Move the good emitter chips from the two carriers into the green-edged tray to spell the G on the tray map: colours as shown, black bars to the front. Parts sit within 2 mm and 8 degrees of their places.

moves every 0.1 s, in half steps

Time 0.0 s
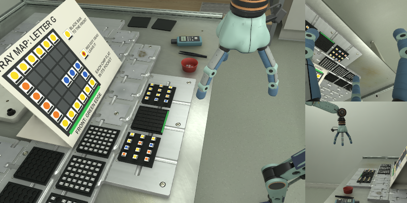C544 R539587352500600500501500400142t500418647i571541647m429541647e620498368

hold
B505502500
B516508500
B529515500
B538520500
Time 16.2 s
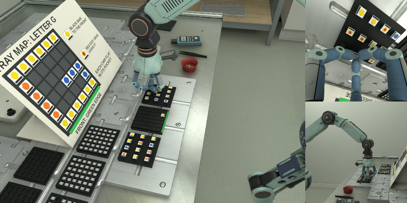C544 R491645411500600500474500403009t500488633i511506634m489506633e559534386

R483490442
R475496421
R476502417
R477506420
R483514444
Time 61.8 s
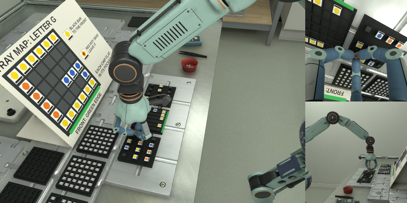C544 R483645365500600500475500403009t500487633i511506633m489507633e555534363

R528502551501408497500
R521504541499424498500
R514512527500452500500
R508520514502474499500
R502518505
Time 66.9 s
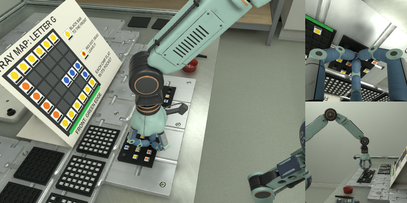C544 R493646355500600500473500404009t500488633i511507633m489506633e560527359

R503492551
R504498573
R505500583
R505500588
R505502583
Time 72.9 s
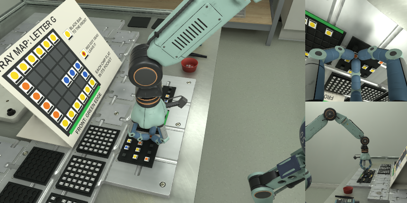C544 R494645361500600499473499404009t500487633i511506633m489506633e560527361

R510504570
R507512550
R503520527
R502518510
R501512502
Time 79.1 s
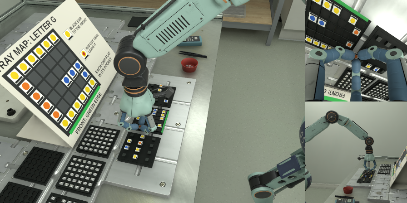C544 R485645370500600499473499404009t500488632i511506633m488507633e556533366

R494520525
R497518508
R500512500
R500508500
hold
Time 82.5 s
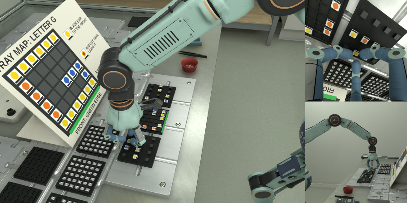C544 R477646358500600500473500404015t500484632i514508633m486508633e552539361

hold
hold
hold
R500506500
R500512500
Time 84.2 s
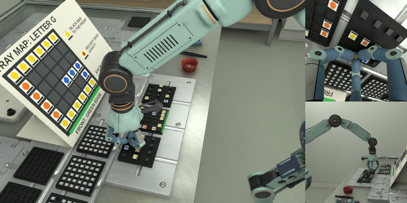C544 R477648358500600500473500404009t500487632i511506633m489506633e551540361

hold
R500492500
R502486504
R505484522
R510486546
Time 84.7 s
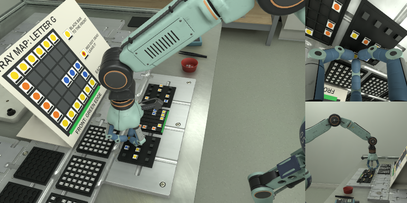C544 R478646360500600500473500404009t500487632i511506633m489506633e552538362

R515494572
R516502585
R515512568
R510520542
R504520518
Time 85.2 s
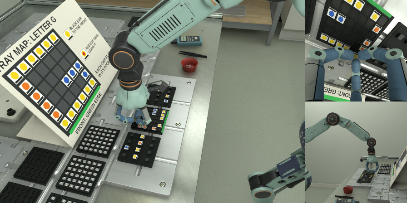C544 R481647377500600499473499404009t500487632i511506633m489506633e554537370

R501514506
R500506500
R499504498
hold
R500500500
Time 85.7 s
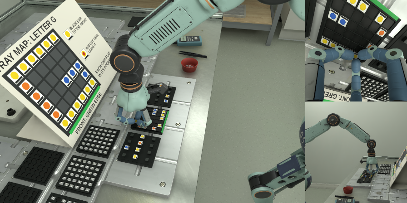C544 R481649378500600500473500404009t500487632i511506633m489506633e553538370

hold
hold
Ri496498498m504498498
Rt500501499i499499499m501499499
Rt500499500i501501500m499501500
Rt500497500i503502500m497502500
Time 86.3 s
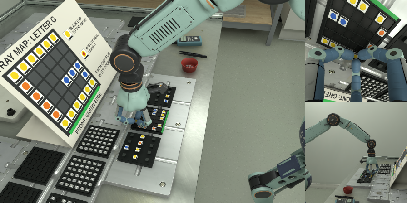C544 R481649378500600500473500404010t500487632i511506633m489506633e553538370

Rt500497500
hold
R500498500
R500490500
R499482498
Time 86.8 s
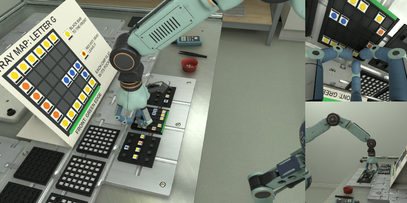C544 R481648378500600500473500404016t500484632i514508633m486508633e553537370

R498480486500508500500
R495482469500518500500
R490488448500532500500
R483496429500544500500
R481502419500548500500
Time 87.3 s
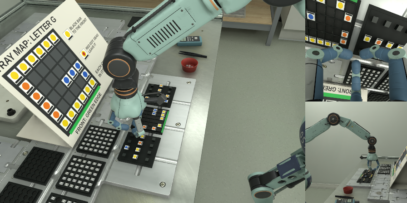C544 R479644367500600500452500412016t500484632i514508633m486508633e553537365

R483504420500546500500
R487504438500536500500
R491506460498524501500
R495506480498512501500
hold
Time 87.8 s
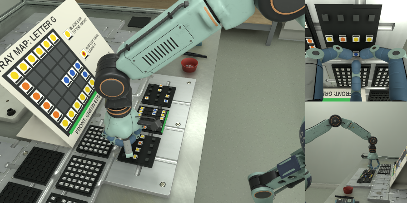C544 R476646352500600500429500429016t500484632i514508633m486508633e551540358

hold
R501500502500500500500
hold
R500506500
R500512500
R500512500
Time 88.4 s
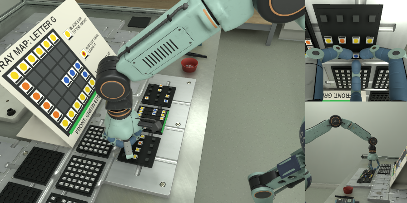C544 R476648353500600500429500430016t500484632i514508633m486508633e551541358

hold
R500502500
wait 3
Rt500505500i495497499m505497499
hold
Ri495497500
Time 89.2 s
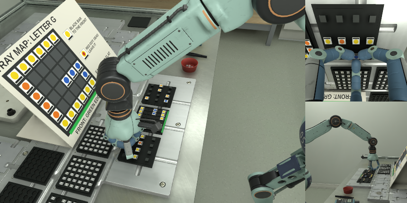C544 R476648353500600500429500430009t500488633i511506633m489506633e551541358

Rt500499500i499500500m501500500
Rt500502498i497498497m503498497
Rt500503497i495497495m505497496
Rt500503498i495497496
hold
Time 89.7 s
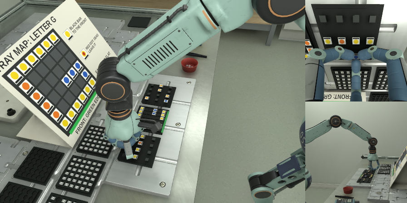C544 R476648353500600500429500429009t500487632i511506633m489506633e551541358

hold
R500494500
R501486502
R508484512
R516486526
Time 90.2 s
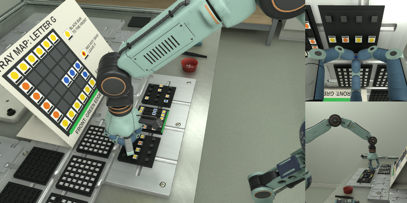C544 R477645354500600500429500430009t500487632i511506633m489506633e552539358

R529492549
R541496567
R549500579
R550500583
R548502577
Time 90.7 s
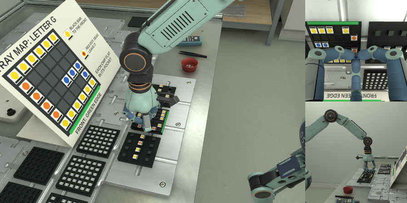C544 R489645374499600500429499430009t500487632i511506633m489506633e558530367

R541504567
R530512546
R515518524
R506518508
R501514502
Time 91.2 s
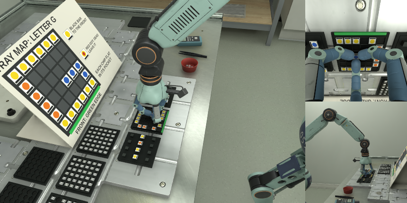C544 R494648382500600500429500430009t500487632i511506633m489506633e560529372

R500508500
R500504500
hold
Ri496498497
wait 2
Rt500502499i498499498m503499498
Rt500499500i499500500m501500500
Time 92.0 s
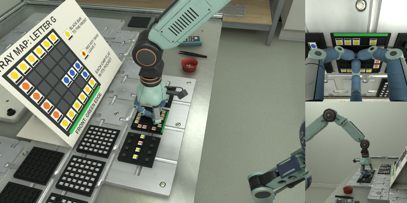C544 R494649382500600500429500430009t500487632i511506633m489506633e559529372

Rt500498500i502501500m498501500
Rt500497500m497501500
Ri503502500
Ri502501500m498501500
R500496500
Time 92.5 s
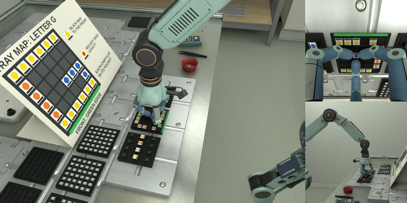C544 R494649382500600500429500430015t500484632i513508633m486507633e559529372

R500486500
R497480493500496500500
R494480483500488500500
R487484466500476500500
R481492447500462500500
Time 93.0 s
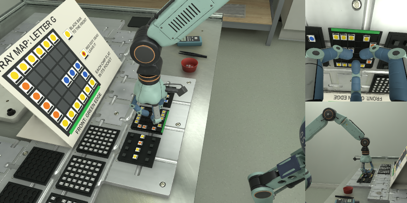C544 R493645379500600500436500423015t500484632i514508633m486508633e560528370

R475500435500454500500
R473502431500450500500
R478504442500456500500
R486506458500470500500
R491506475500484500500
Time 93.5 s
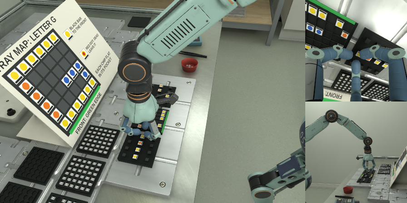C544 R487645363500600500471500404015t500484632i514508633m486508633e557531363

hold
hold
hold
hold
R500506500
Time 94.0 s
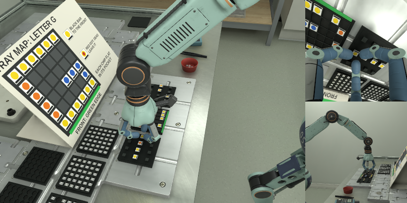C544 R487646362500600500473500404015t500484632i514508633m486508633e557532362

R500512500
R500512500
R500506500
R500502500
hold
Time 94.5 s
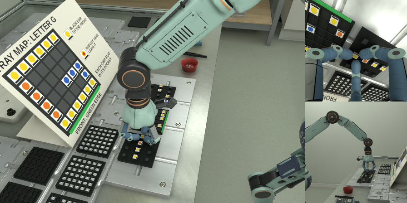C544 R487648362500600500473500404015t500484632i514508633m486508633e556533362

hold
Rt500505500i495498500m505498500
hold
Rt500505500i495497500m505498500
Rt500499500i499499499m501499499
Rt500502498i497498497m504498497
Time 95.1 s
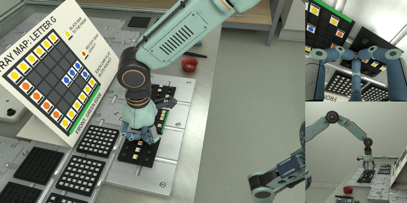C544 R487648362500600500473500404009t500487633i511506633m489506633e556533362

Rt500503497i495497495m505497495
Ri495497496m505497496
hold
hold
R500492500
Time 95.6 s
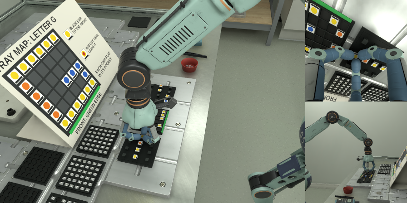C544 R487648362500600500473500404009t500487633i511506633m489506633e556533362

R502486504
R515484518500498500500
R532488536
R548494553
R557502564
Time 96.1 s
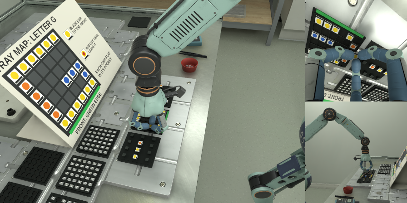C544 R493645369500600500474500403009t500487633i511506633m489506633e560527366

R548512553
R530518533
R513518514
R503514503
R500510500
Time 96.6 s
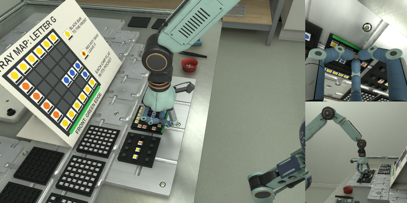C544 R500649377500600500474500403009t500487633i511506633m489506633e562525369

hold
hold
R499500498
hold
hold
Rt500503498i496498498m504498498
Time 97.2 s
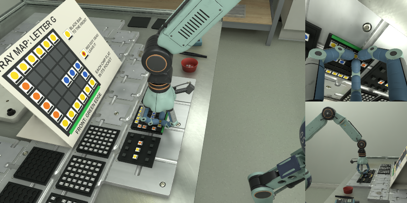C544 R500649377500600500474500403009t500487633i511506633m489506633e562526369

Rt500501499i499499499m501499499
Rt500499500i501501500m499501500
Rt500497500i503502500m497502500
Rt500497500
Ri502501500
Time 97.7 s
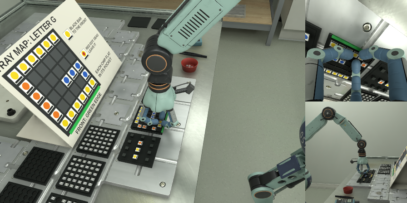C544 R500649377500600500474500403014t500485632i513508633m487507633e562526369

R500498500
R500490500
R499482498
R493478490
R482482475
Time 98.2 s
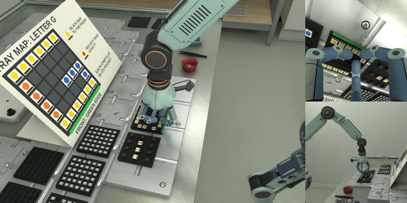C544 R500646376500600500474500403015t500484632i514508633m486508633e563524369

R467490456
R456498441
R452502432
R452504434
R464506450
